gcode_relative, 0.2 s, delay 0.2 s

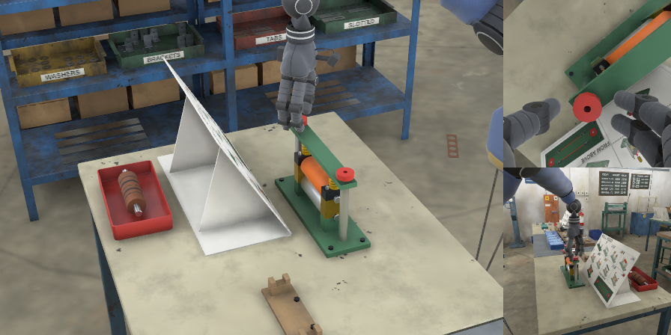R 622 -291 193, 0 0 -100, 79 61 0, 60, tips 0 -42 177, 15 41 178, -15 40 179. Base. Camera 1438 1013 1034, -39 -75 -54, -87 48 -3

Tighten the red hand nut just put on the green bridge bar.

G91 G1 X-18.5 Y-8.9 Z20.5 A0.0 B0.0 C0.0 S100.0
